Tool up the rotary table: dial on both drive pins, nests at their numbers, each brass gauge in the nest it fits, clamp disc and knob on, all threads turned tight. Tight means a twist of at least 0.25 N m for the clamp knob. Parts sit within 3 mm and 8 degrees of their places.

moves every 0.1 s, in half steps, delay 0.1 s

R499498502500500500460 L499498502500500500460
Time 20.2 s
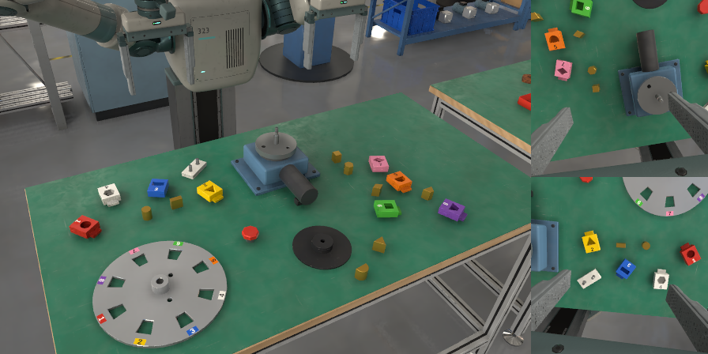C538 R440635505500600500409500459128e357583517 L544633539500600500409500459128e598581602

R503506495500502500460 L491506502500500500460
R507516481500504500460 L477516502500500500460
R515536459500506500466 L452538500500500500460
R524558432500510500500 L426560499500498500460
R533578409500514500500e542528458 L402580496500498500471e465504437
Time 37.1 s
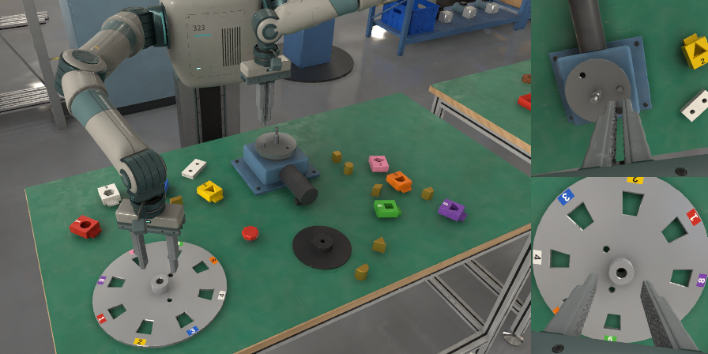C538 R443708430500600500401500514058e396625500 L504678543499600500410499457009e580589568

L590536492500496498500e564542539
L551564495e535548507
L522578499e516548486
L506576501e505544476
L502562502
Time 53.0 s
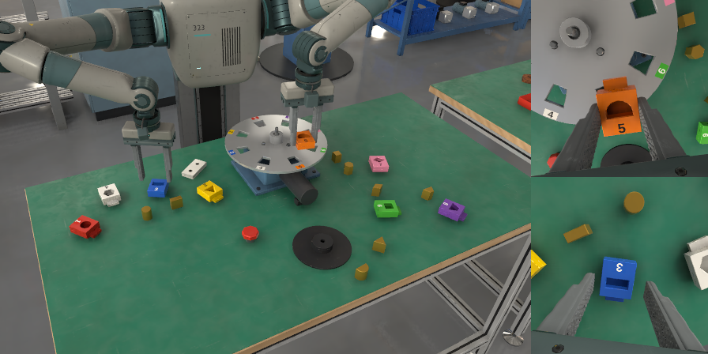C538 R425714517500600500400500506066e346616518 L527685523501600500596499528048e585586576

L486554500
L498536502
hold
hold
hold
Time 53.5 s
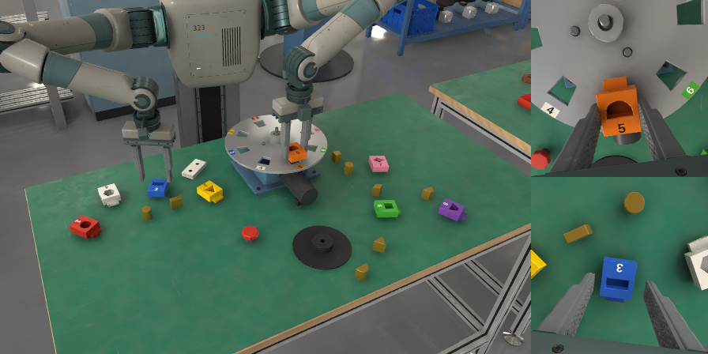C538 R425714517500600500400500506066e346616518 L522695523500600500590500544048e582588570

hold
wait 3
R504498503 L504500503
hold
R504498503
hold
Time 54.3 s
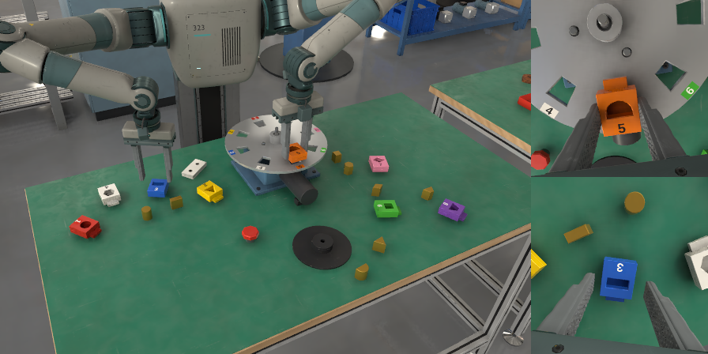C538 R426714517500600500400500506066e346616518 L523695523500600500590500544048e582589571

hold
hold
L500500502500498498500
L498504502
L498508502
L500510502
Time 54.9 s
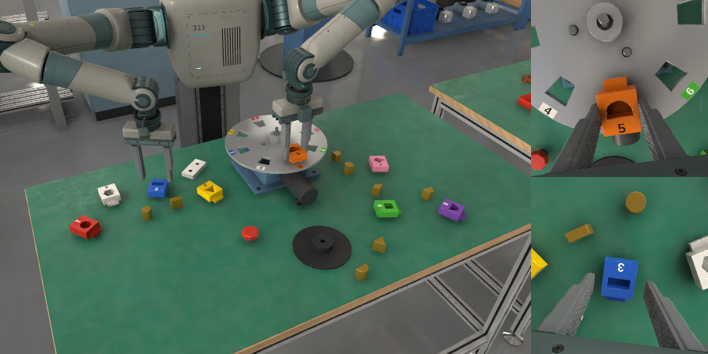C538 R426714517500600500400500506066e346616518 L523696523500600500589500545048e582589570

L500510502
L499512504
L499512504
L502512502
hold
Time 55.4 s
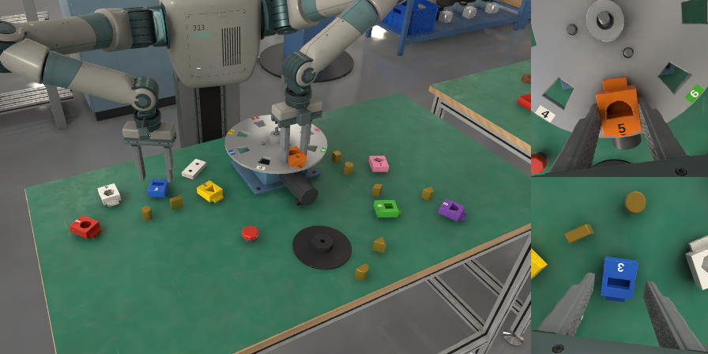C538 R426714517500600500400500506066e346616518 L522698523500600500589500545048e581590569

L502506502500500500500
hold
hold
R502510502 L502502502502500498511
R502522502 L501500504
R502534502 L499498504
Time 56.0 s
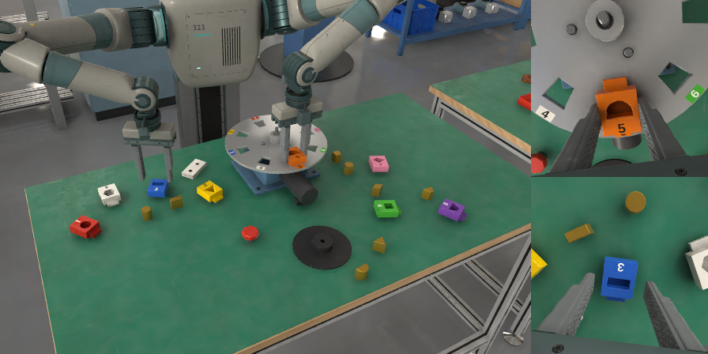C538 R426714517500600500400500506066e347616518 L522698523500600500589500545058e582590569

R502540502500498500500 L499492504500500500500
R501540504 L499478504
R501534504 L502462502500502500500e500482512
R502522502 L512446498500510500500e507478521
R502510502500500500460 L525440491500522500500e517484526
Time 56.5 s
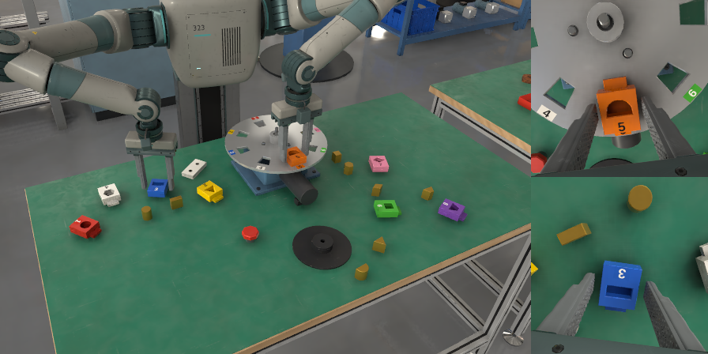C538 R426722517500600500400500505066e348621516 L522696523501600500589499545059e582589570

R500502502500500500460 L553454483500546500500e537506529
R502500502500500500460 L576474474500568500507e549530527
R502500502500500500490 L595496466500584500500e557548524
R502500502500500500490 L604512461500592500500e556558521
R502500502500500500490 L606524462500594500500e552564517
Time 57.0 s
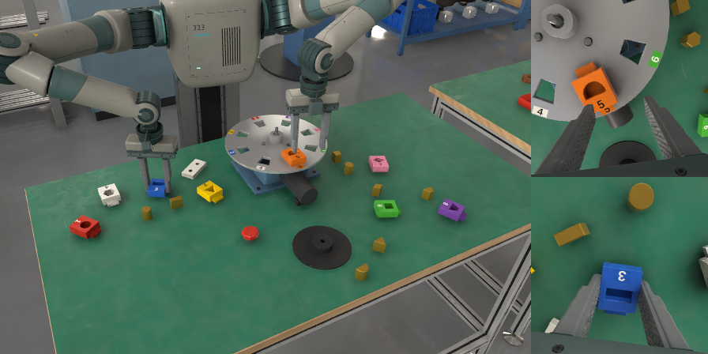C538 R426723517500600500400500505048e348622515 L533688519501600500599499511066e589590576

R500496502 L606532462500596500500e547564514
R500482502 L606538462500596500500e541564511
R500462502 L606544460498596500500e535564509
R505432505500502500500 L606546462498596500500e529562506
R517408506500508500500 L606548462498596500500
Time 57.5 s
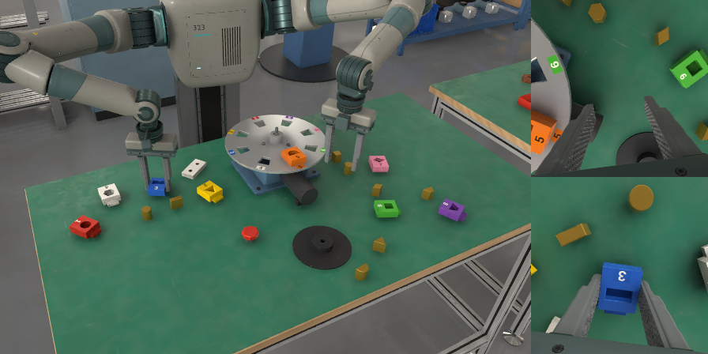C538 R426721517500600500400500505048e348621516 L556695510500600500584500445066e599603579

R549398514500524500500e541432493 L606548462498596500500
R579400525500540502500e580424476 L604550461498596500500
R609410532500552502500e616422465 L597552464498588500500
R626420537500560500500e634424465 L585554469498576500500
R634428540500566500500 L561550480498556498500
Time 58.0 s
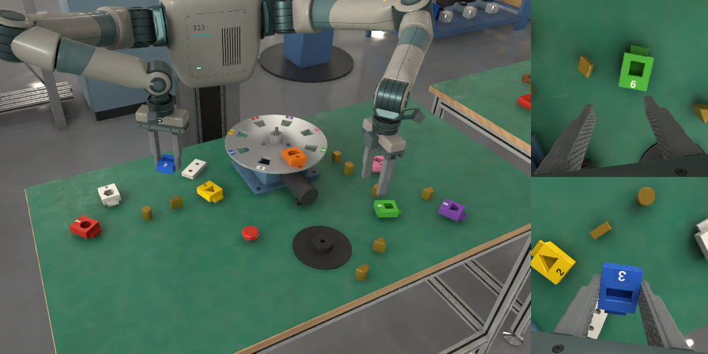C538 R437702520499600500403500524048e358607514 L577705501500600500530500405066e604616580

R636432542500568498500 L538542487498536498500
R638436542500570498500e649438489 L517526494498518498500
R639444545500570498500e649440500
R638458542500568498500e649450505
R630476539500564498500e642464511
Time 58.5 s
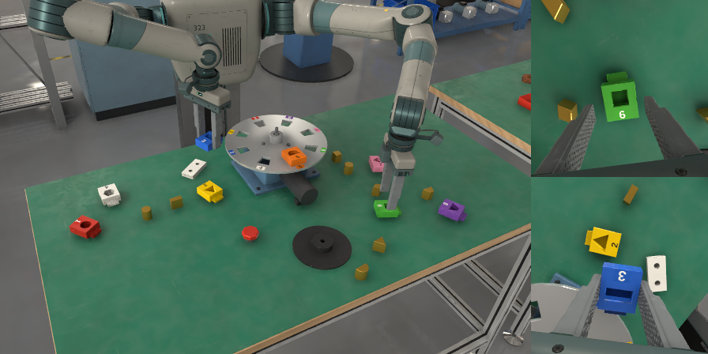C538 R466688528499600500426499568048e389592510 L586714498500600500503500400066e604622579

R603506532500552498500 L500498502500500500500
R572534522498536498500 L498498502
R537552513498520498500
R513552506
R501536504500504498500
